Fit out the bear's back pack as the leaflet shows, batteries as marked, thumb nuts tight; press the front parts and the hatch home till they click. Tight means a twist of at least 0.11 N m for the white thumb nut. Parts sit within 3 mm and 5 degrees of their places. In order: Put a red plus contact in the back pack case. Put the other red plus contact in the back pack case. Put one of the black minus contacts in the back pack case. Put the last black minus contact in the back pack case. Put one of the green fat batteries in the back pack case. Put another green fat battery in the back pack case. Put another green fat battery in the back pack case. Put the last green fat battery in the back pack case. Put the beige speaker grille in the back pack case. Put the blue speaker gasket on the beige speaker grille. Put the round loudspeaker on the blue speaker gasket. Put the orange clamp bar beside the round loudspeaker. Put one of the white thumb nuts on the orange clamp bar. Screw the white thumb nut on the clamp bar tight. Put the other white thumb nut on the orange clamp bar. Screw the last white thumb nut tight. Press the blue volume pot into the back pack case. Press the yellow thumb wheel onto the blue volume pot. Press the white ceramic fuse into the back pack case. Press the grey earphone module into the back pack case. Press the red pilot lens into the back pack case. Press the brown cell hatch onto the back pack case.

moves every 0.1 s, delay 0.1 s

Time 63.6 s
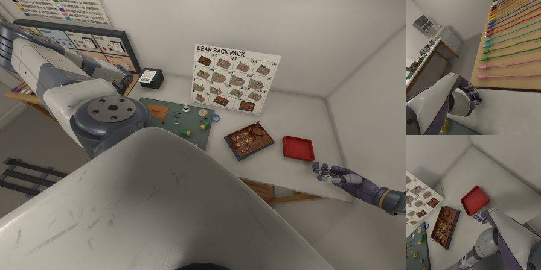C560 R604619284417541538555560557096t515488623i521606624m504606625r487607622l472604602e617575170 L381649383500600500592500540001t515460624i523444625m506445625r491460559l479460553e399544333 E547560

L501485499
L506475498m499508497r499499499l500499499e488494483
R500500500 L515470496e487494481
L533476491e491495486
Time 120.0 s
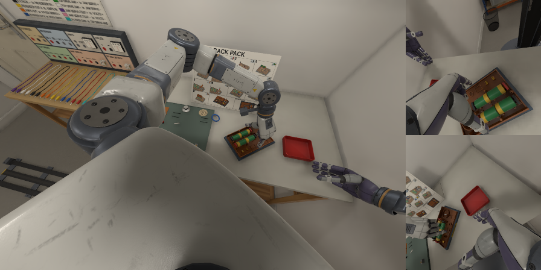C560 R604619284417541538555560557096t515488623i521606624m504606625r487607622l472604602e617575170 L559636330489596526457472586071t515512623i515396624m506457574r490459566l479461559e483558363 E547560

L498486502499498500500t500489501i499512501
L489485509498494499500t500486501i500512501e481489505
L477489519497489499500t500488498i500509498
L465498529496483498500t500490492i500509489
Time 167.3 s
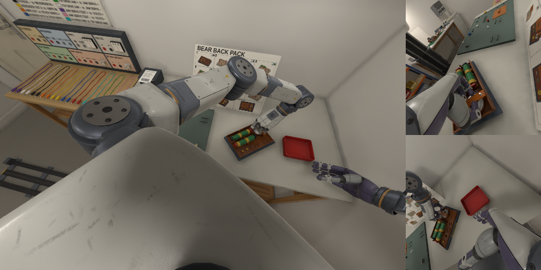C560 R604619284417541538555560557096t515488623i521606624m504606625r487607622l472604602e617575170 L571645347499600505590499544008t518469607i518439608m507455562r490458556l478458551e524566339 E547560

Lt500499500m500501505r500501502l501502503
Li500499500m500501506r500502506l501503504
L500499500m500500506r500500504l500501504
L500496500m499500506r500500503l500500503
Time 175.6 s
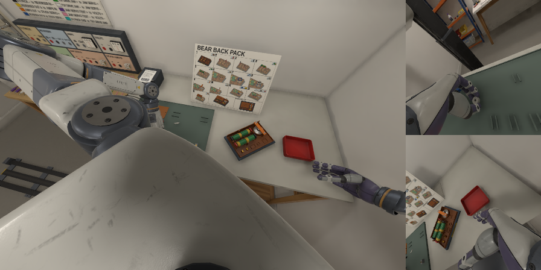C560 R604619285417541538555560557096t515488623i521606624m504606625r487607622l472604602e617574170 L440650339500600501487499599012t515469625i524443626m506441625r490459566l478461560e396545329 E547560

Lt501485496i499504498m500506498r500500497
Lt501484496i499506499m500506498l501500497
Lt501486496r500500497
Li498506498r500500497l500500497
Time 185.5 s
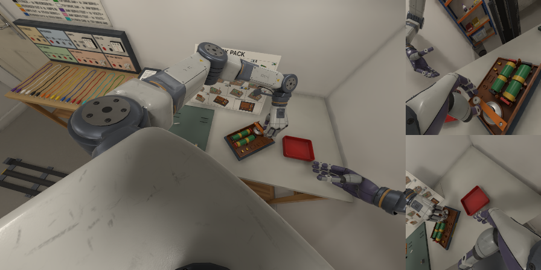C560 R604619284417541538555561557096t515488623i521606624m504606625r487607622l472604602e617575170 L576638337499600500489500599024t515473624i524434626m506433626r490460566l479461560e504564354 E547560

L500500500500458499500
L500500499500461499500
L500500499500466499500
L500500499500470499500
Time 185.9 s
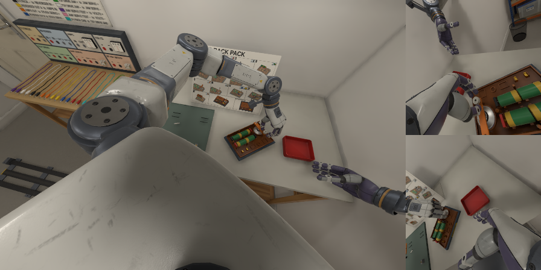C560 R604619284417541538555560557096t515488623i521606624m504606625r487607622l472604602e618575170 L577638337500600500436500577024t515473624i524434626m506433626r490460566l479461560e489561361 E547560

L500500499500473500500
L500499499500477500500
L500499500500480500500
L500500500500483500500
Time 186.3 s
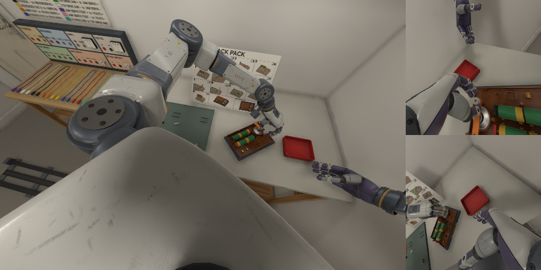C560 R604619284417541538555560557096t515488623i521606624m504606625r487607622l472604602e617575170 L577638337500600500413500549024t515473624i524434626m506433626r490460566l479461560e485554363 E547560

L500500499500490500500
hold
hold
L500501500500500500500
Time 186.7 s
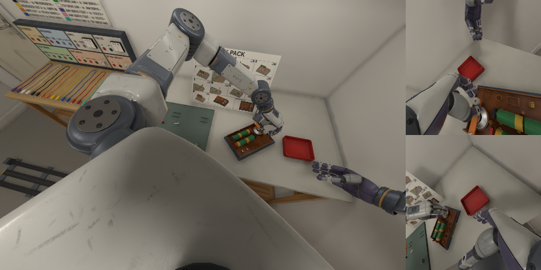C560 R604619284417541538555560557096t515488623i521606624m504606625r487607622l472604602e617575170 L576638337500600500407500538024t515473624i524434626m506433626r490460566l479461560e486548363 E547560

hold
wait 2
L500501500t500496500i500506500m500505500
L499503501
L499502501500501500500t500496500i500506500m500506500
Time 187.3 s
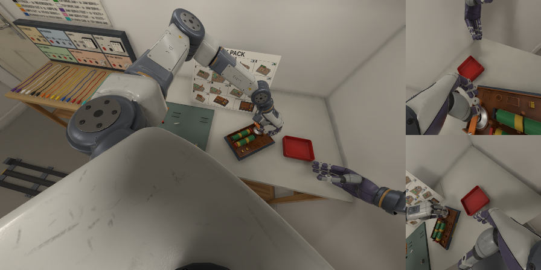C560 R604619284417541538555560557096t515488623i521606624m504606625r487607622l472604602e617575170 L576638337500600500407500538019t515471624i524437626m506436626r490460566l479461560e486548363 E547560

Lt500496500i500506500m500506500
L500500500500502500500t500496500i500506500m500506500
L500500500500503500500t500501500i500506499m500501499
L500500500500508500500t500496499i499503499m500503498
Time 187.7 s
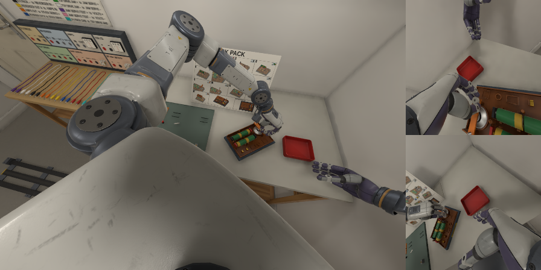C560 R604619284417541538555560557096t515488623i521606624m504606625r487607622l472604602e617575170 L576638337500600500408500540011t515468625i524443626m506441626r490460566l479461560e486549363 E547560

L500501500500515500500t501489497i499504498m500506497r500500498l500500498
L500501501500521500500t501486496i499504498r500500497l501500497
L499500500500526500500i499505498r500500497
L500500500500530500500m500506498r500500497l501499497
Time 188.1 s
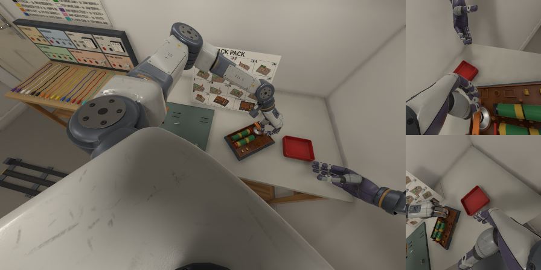C560 R604619284417541538555560557096t515488623i521606624m504606625r487607622l472604602e618575170 L576639337500600500420500560009t516467624i524444625m506442625r490460563l479461557e485555363 E547560

L500500500500534500500i498506498m500507497r500500497
L500500500500538500500r500500497l500500498
L500500500500541500500t500487496i499507498r500500497l500500498
L500500500500544500500l500500498
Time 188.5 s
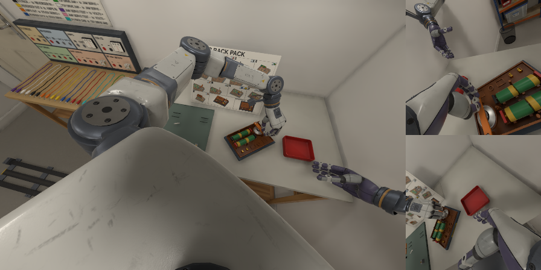C560 R604619284417541538555560557096t515488623i521606624m504606625r487607622l472604602e617575170 L576639337500600500458500591009t516467624i523444626m507442625r490460560l479460555e491562360 E547560

L500500500500546500500t500485495i499508497m499508496r500499498l500499498
L500500500500548500500t500484494i498507497l500499498
L501500500501548500500
L501500500501549501500r499499499l500499499
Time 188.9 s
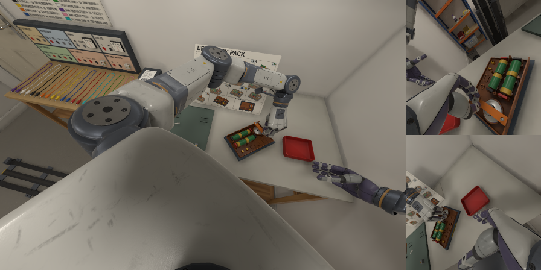C560 R604619284417541538555561557096t515488623i521606624m504606625r487607622l472604602e617575170 L576639337501600499522501598008t516466624i524445625m506442625r490459557l479459552e507565352 E547560

L501499500501549501500
L501499499501550500500
L501499499501550500500t499484495r500498499
L501499499501549500500
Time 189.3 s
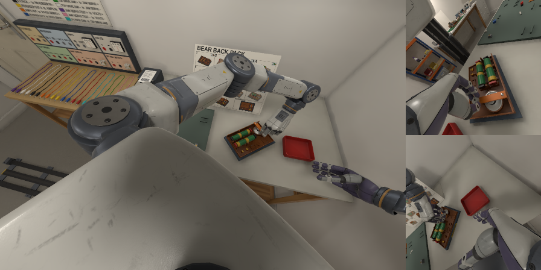C560 R604619284417541538555561557096t515488623i521606624m504606625r487607622l472604602e617575170 L576639337501600499579500561008t517466624i524444625m506442625r490458557l478459551e522564341 E547560

L501499499501547500500
L501499499501548500500
L501499499501550500500e503482500
L501499499501551500500
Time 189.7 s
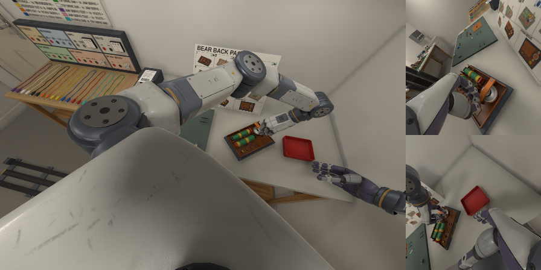C560 R604619284417541538555561557096t515488623i521606624m504606625r487607622l472604602e617575170 L576639337500600499600500498008t517466624i524444625m506442625r490457556l478458551e528561336 E547560

L501499499501552499500
L500499499501550499500t498485495i498508497
L500499500501546499500
L500500499500541500500e490486511
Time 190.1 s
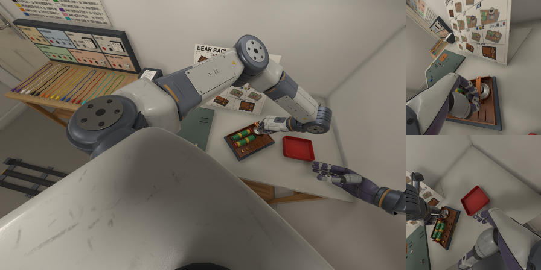C560 R604619284417541538555561557096t515488623i521606624m504606625r487607622l472604602e617575170 L577639337500600500575500433008t516466624i524443625m506442625r490457556l478458551e527553339 E547560

L500499499500535500500e487494513
L500499499500522500500
L500500500500509499500
hold
